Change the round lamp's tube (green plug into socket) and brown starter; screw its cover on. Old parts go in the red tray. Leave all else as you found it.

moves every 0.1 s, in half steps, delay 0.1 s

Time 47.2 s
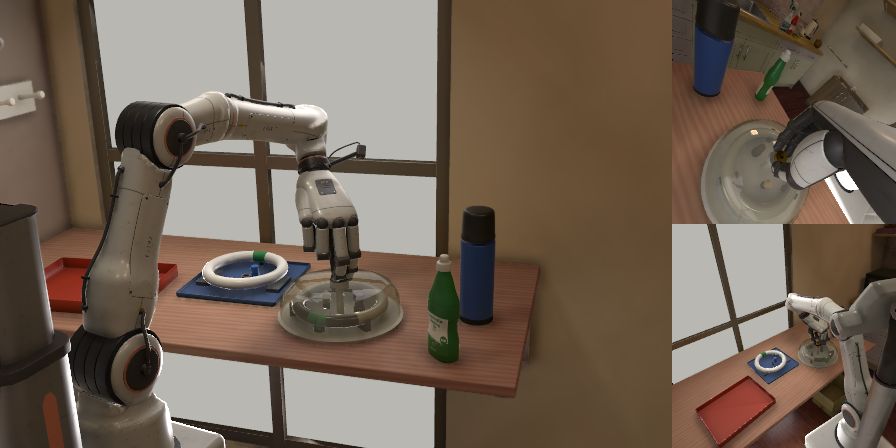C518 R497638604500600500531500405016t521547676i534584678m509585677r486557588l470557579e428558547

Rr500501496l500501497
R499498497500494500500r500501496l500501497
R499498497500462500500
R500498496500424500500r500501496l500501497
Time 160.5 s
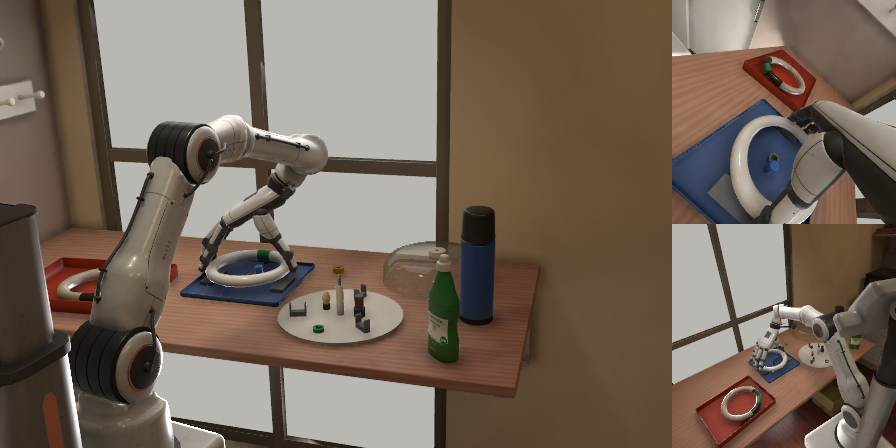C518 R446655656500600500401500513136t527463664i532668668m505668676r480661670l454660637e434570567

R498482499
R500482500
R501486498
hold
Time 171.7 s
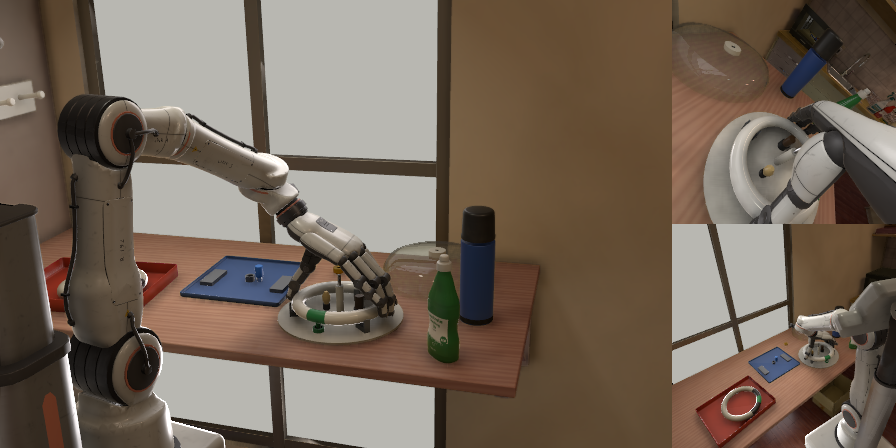C518 R498654603503600499596497473136t527462664i532667668m505668676r480661670l454660637e414552526

R499506497
R499508497
R500510500
R500512500
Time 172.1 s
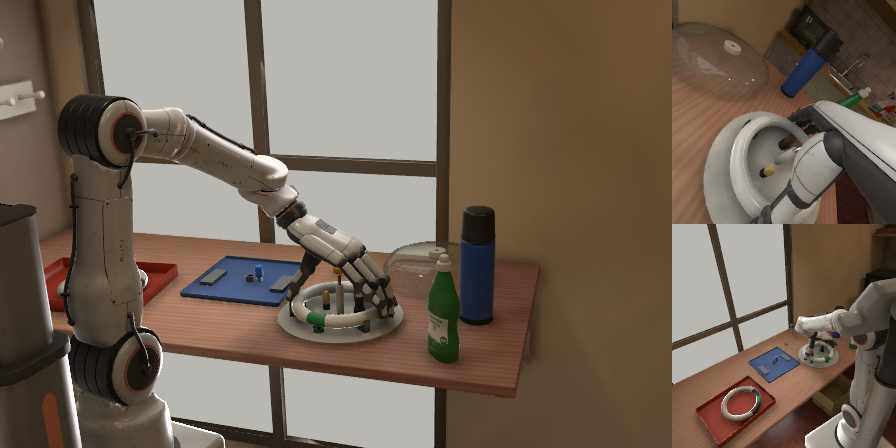C518 R498655603503600500596497473136t527462664i532668668m505668676r480661670l454660637e414552526

R501514498
R499518497
hold
hold
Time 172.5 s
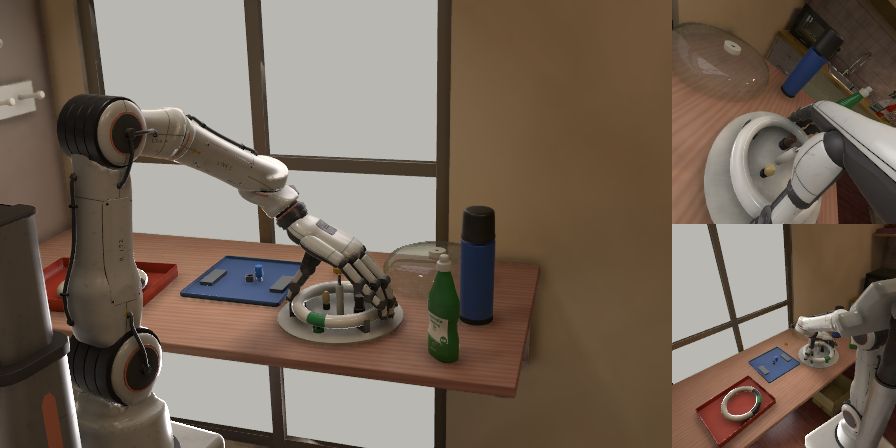C518 R498655603503600500596497473136t527462664i532668668m504668676r479661670l454660637e414552526

hold
R501514498t497504502i500492504m500492503r501492503l499502498
R501510498t501500500i500499500m500500501r500500501l500501500
Rt499499499i500501499m500501499r500501499l500501499
R501510498t497498499i500501499m500501499r500501499l500503498
Rt499498498i500501499m500501498r500501498l500503497
Rt500497498i500502498m500502498r500502498l500503497
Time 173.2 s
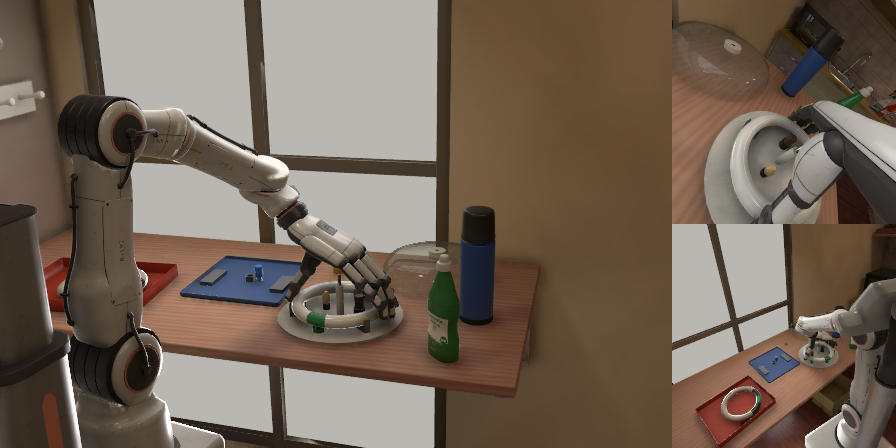C518 R498656603503600500596497473136t526460662i532670666m504670675r479663668l454661636e414552526

Rt498494494i499506493m501506492r502508492l501507493
Rt496492488i499509490m501511487r502513487l501513487
Rt495491487i499509489m501513484r502517484l500517482
Ri499505492m501507489r501508490l500511487
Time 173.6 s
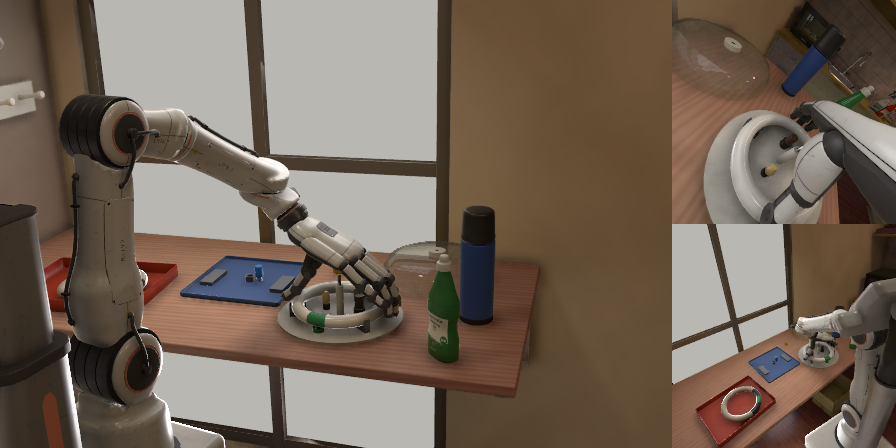C518 R498657603503600499596497473136t521451652i531679656m505681661r481677655l456671626e414552527

Rt499495493m500500492r501505493l501505494
Rt501497497i499500499r501501497l501501499
Rt502497498m500498498
R498500499t503498499
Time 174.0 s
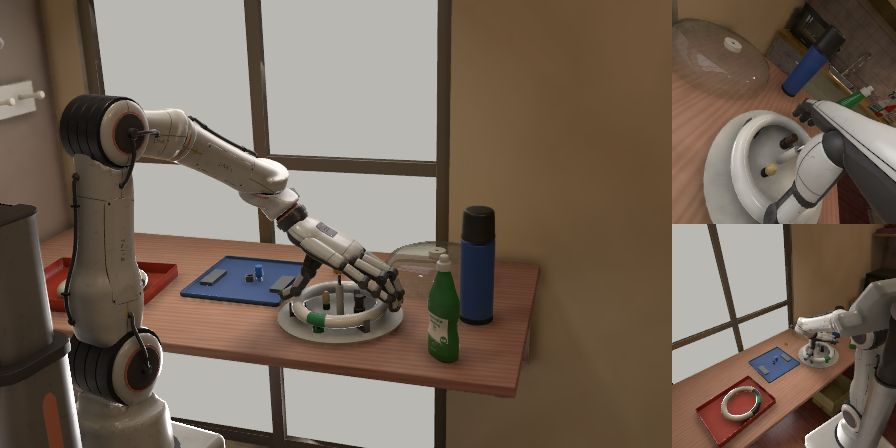C518 R498657603504600499596496473136t520449650i530680652m505681654r482681648l457676621e414552527

Rt502501500
R500500500t501503502
Rt500504503
hold
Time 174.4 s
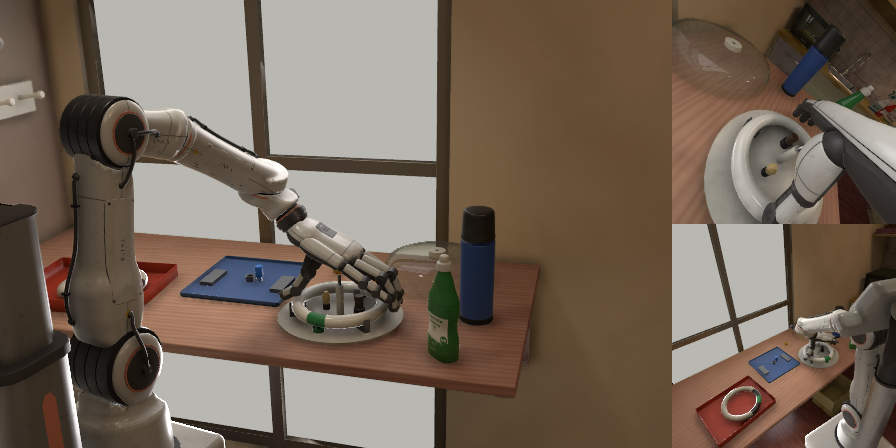C518 R498657603503600499596496473136t521451651i530680653m506680654r482681648l457676621e414552527

R500488500
R500470500t500503501
R500448500t500501501
R501432498
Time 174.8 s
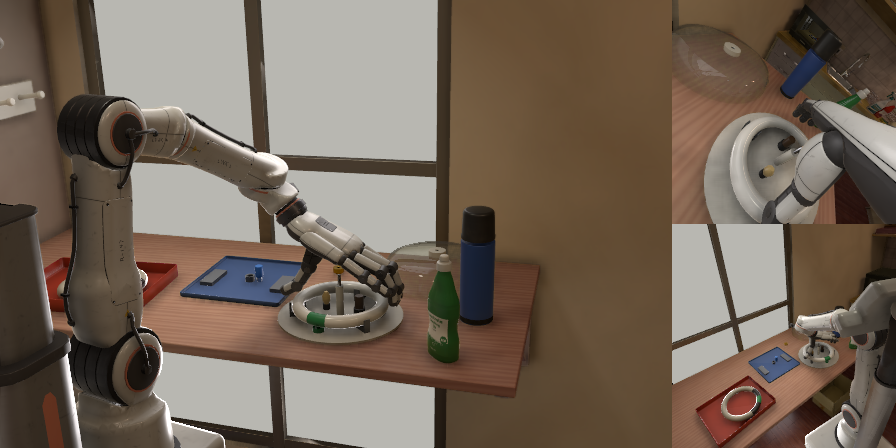C518 R498651603504600499596496473136t521454653i530680653m506680654r482681648l457676621e413552525

R501416498
R500402500
R500420500
R500458500
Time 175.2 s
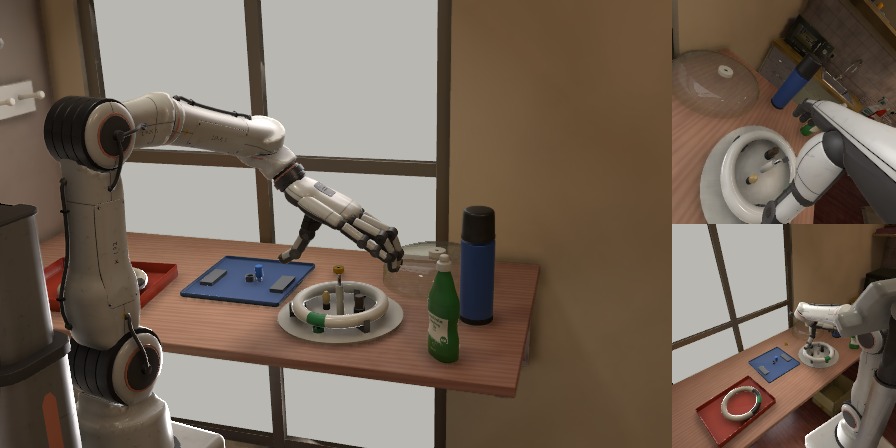C518 R498632603504600500596496473136t521453653i530680653m506680654r482681648l457676621e410551520

hold
hold
hold
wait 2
Rt501503503i501496505m500498502r500497502
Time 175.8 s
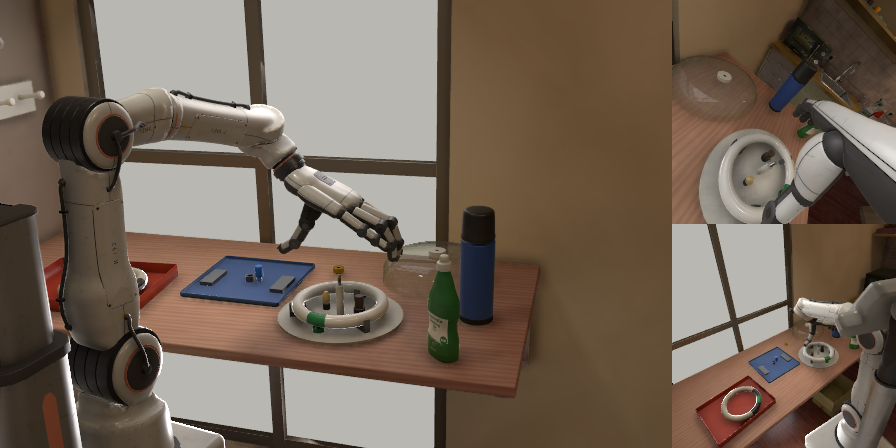C518 R498631603504600499596496473136t521453653i530680653m506680654r482681648l457676621e410551520

Rt501511511i502489513m501491509r499466512l501489511
Rt501520517i503476520m502481517r500409501l505445529
Rt501524517i503475518m503478518r502389460l510396508
Rt500519510m503486512r504420436l511397458
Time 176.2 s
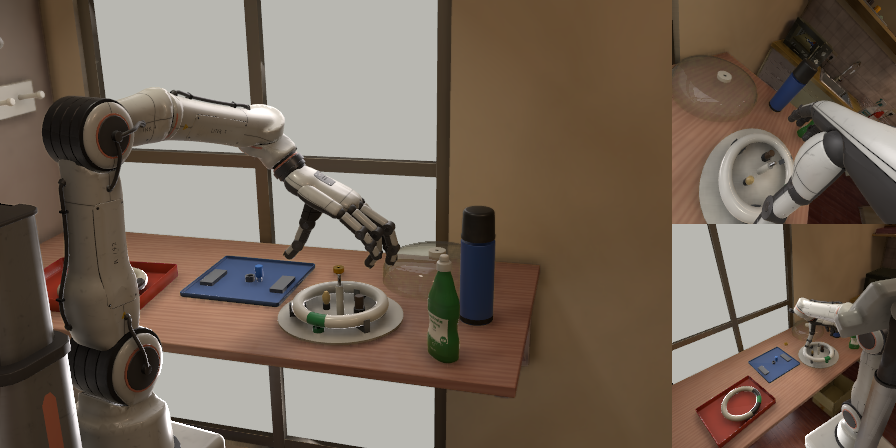C518 R498631603503600499596497473136t522472670i533659672m508663670r483588646l462613649e410551520

Rt500512505i501490505m501486508r503469449l508441440
Rt499505502l502486458
Rm500494502r501499494l500500485
R501500498500496500500t500508502i500498501m500496501l501501494
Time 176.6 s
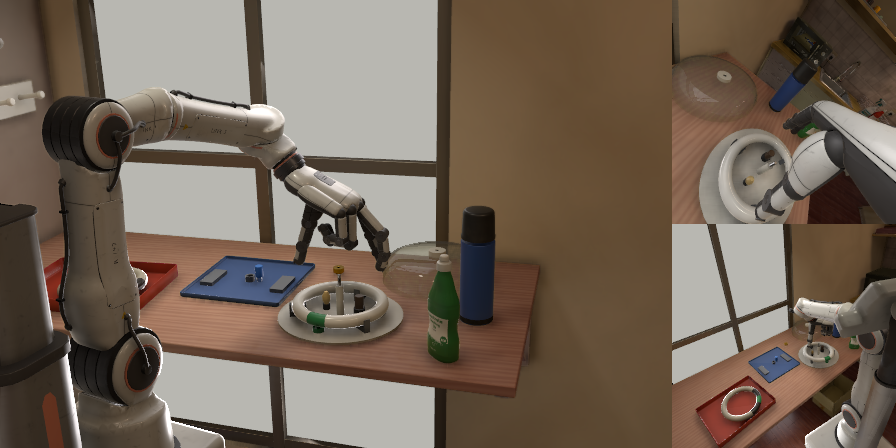C518 R498631603504600499596496473136t521483675i534647678m509649678r486557595l469555588e410551520

R503500497502484501500t500514502i500494501m500491500
R508498497501470503500t500514501i500488500m500488500
R509498495499462502500i500489500m500489500
R509500495500462500500t500505500i500491499m500488500
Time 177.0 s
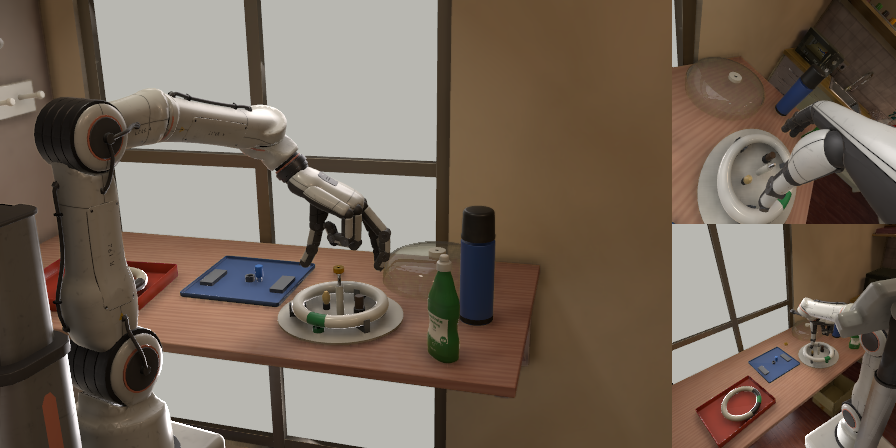C518 R499632603502600499600497492116t521499678i533635678m509637678r486557594l470555585e408551516

R509500495502462501500i500490500m500488500
R510500496502464501500t500502498i500489500m500488500
R510500496502464501500t500508500i500488500m500488500
R509498495502462501500t500511500i500489500m500488500
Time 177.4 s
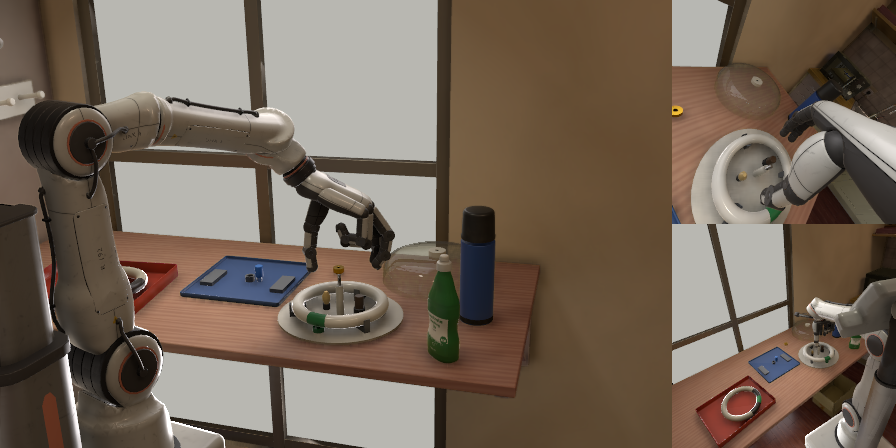C518 R501632602502600499598498520097t522504677i533621678m509622678r486557594l470555585e404552512

R509498495502462501500t500511500i500488500m500488500
R509500495501462503500t500510500i500488500m500488500
R509500495501462503500t500510500i500488500m500488500
R510498496502462501500t500510500i500488500m500487500
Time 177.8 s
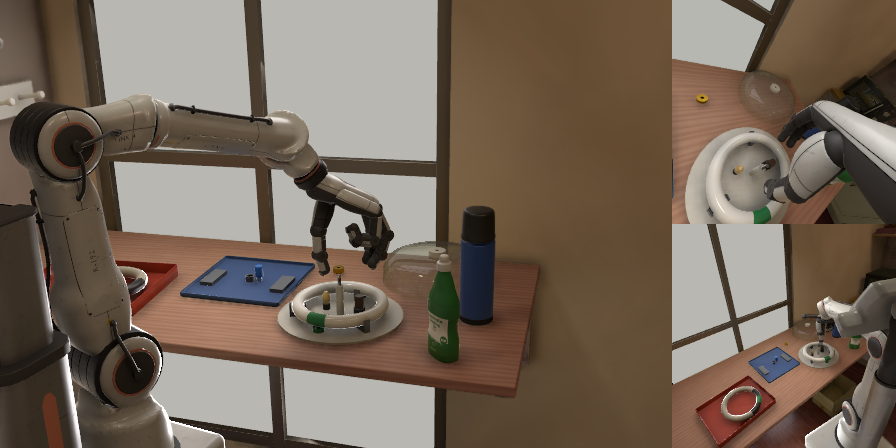C518 R503632601501600499588500548067t522517677i533606678m509606678r486557594l470555585e402552511

R510498498502464501500t500510500i500488500m500487500
R510498498502464501500t500511500i500487500m500487500
R510500498504462502500t500511500i500489500m500494500
R509500495503462503500t500512500i500494500m500494500
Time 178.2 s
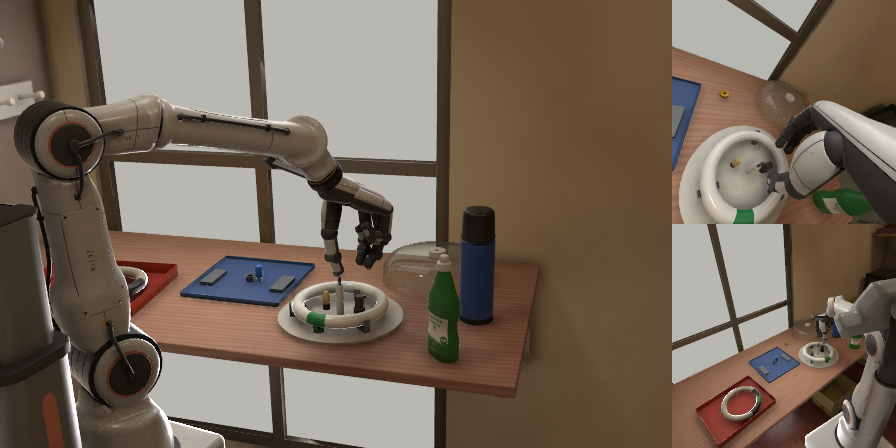C518 R506632601501600500571500570038t522531677i533590678m509591678r486557594l470555585e403552514

R509500495501462503500t500512500i500497500
R508498497501466503500t500512500
R505500498502480501500t500508498i500495499m500495498r500501498l500500498
R503498499502492501500t500501500i500499500m500500499r500501500l500500499
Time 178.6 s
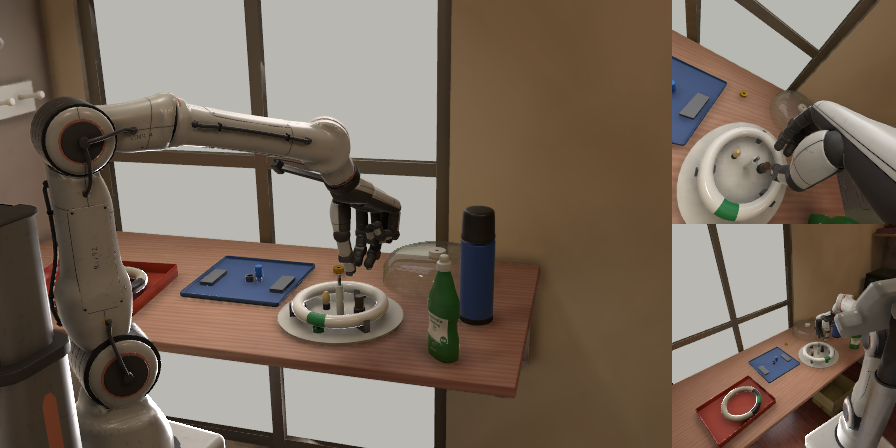C518 R508632600500600500553500585020t522545677i533586678m509586678r486557594l470555585e407551517

Rt500501500i500501500m500501500
Rl500500501
R498502499500504500500i500499500m500499501
R499510497498516499500t500503499m500499499
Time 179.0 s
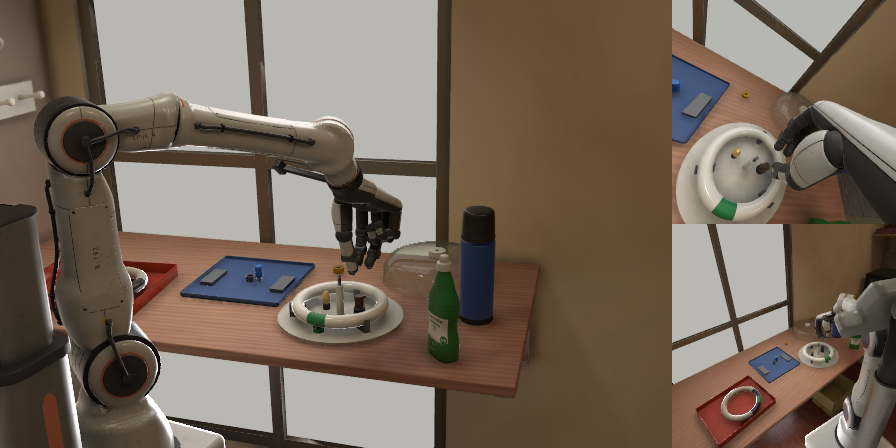C518 R507632600500600500553500585020t522545677i533587678m509587678r486558594l469555585e407551517

R499518497498526499500t500510497i499494498m500495498r500500497l501501498
R498520499500532500500t500502500i500499500m500498500r500500499l501500500
R501522498498534499500t500507498i500497499m500496499r500500497l501500498
R500536500498530499500t501511497i499495499m500494498r500500496l500500496
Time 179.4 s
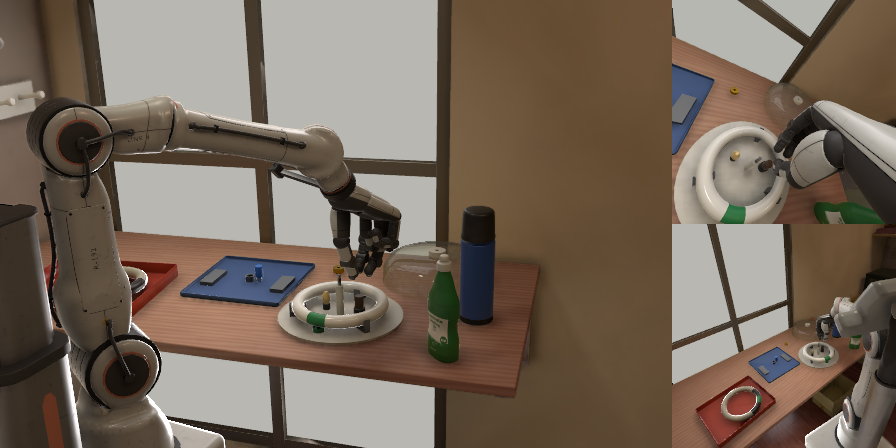C518 R507636600499600500571501571011t522551675i533583678m509583677r486558592l470555584e405551515

R498550499499522497500t500496502i500502501m500502501r500500501l500500501
R499550497501516498500t499492503i501504501
R499540497500510500500i501505501l500500503
R498528499500506500500
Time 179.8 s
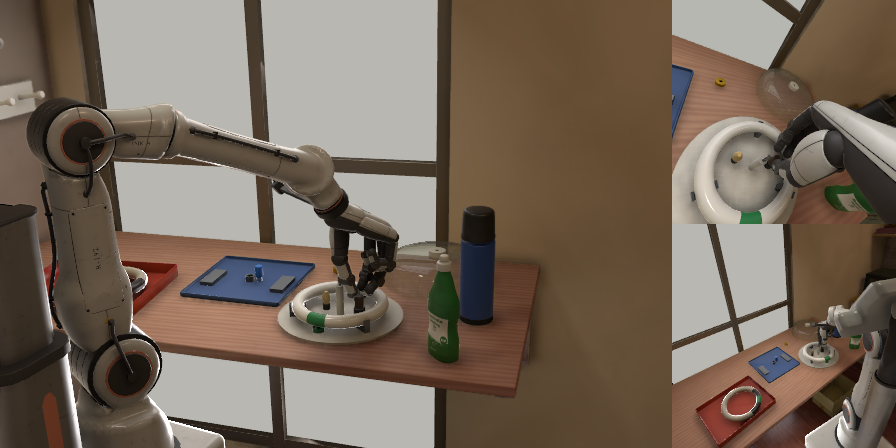C518 R507646600499600500580501561015t521549677i534585678m509585678r486557593l470555584e406551516

R498520499499504497500
hold
R500502500500502500500
hold
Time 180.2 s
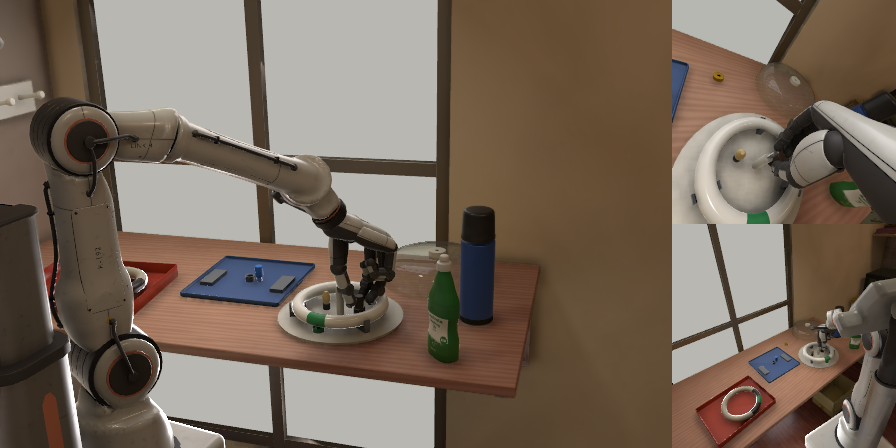C518 R507649600500600500581500559016t521548677i534585678m509585678r486557593l470556584e407551516

hold
Rt500504500i500497500m500497500
Rt500506500i500495500m500495500
Rt500502500i500495500m500495500
Ri500495500m500495500
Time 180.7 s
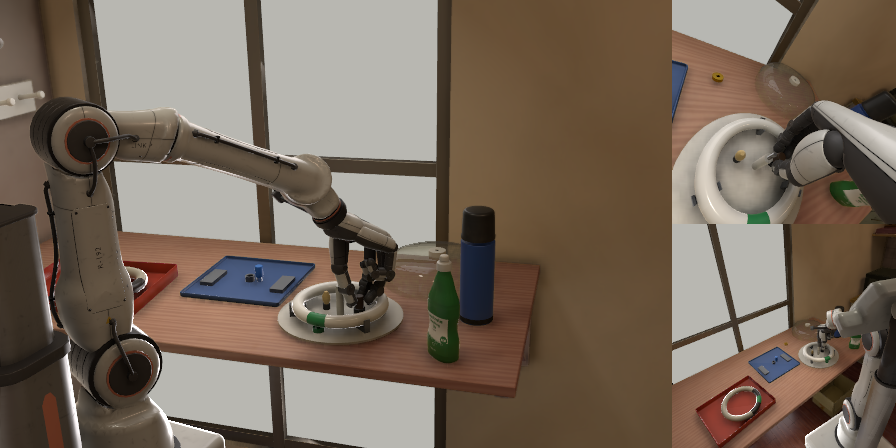C518 R507649600499600500581501559011t521549678i534581678m509581678r486557593l470556584e407551516

Ri500495500m500499500
Rt501509498i499498499m500498499
Rt502517495i499496498m500495497r500500497l501500497
Rt502522493i498494497m500492496r500500496l501501496
Rt502518494m500493496r500500496
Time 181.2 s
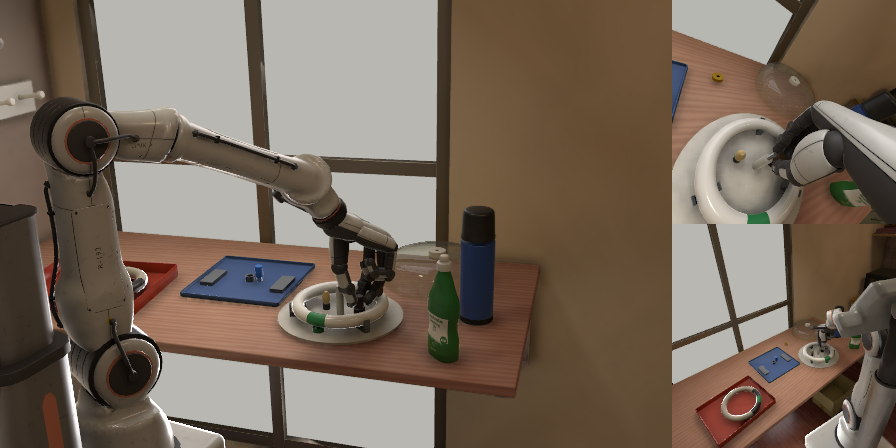C518 R507649600499600500581501559008t521551677i534580678m509580678r486557592l470556583e407551516

Rt502519494i498493497m499492496r499500496l501501496
Rt502521493i498492497m499491496r499500496
Ri498491497r500501496l500501497
Rr500501496l500501497
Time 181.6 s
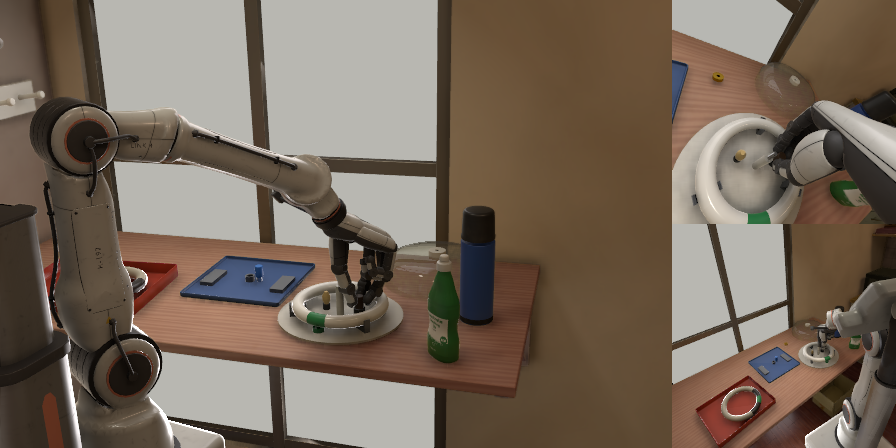C518 R507649600499600500581501559007t521551677i533580678m509580678r486557586l470557578e407551516

R501498498500496500500r500501496l500501497
R501500498500482500500
R500500500500468500500t502521493r500501497l500501497
R500498500502462501500
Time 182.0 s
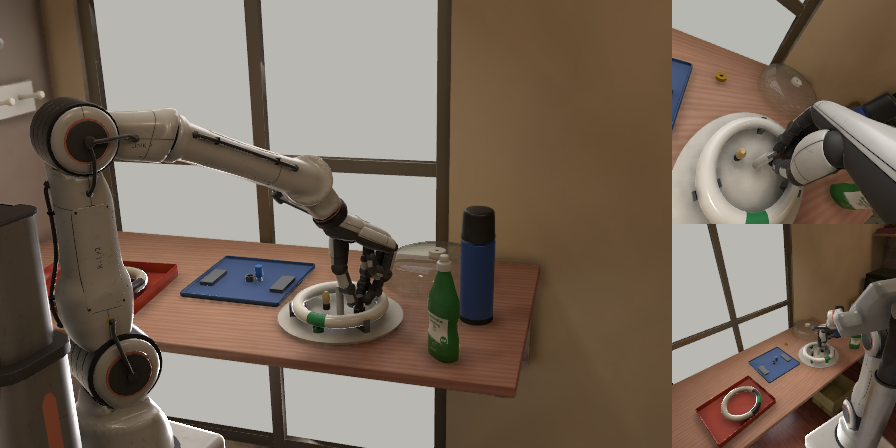C518 R507649599500600499576501566007t522551677i533580678m509579678r486558582l469558575e407551517

R500498500502460501500r499502498l500501498
R500498500502456501500
R500498500502454501500
R499498502502452501500t497521493m500494497r500501499
